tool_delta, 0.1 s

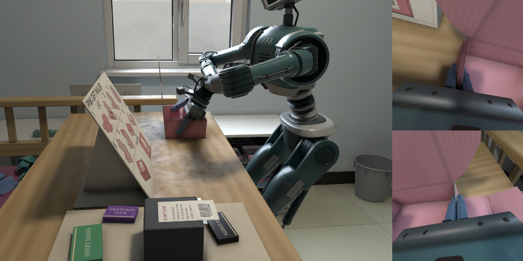R -90 400 1537, -86 47 -19, -22 0 98, 2. L -56 425 1309, -54 84 -6, -11 0 99, 9. Base. Camera 458, 1 31 95, 100 -2 0

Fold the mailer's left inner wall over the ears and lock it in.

R489501508500497499498 L498501506500500500499 B500500500
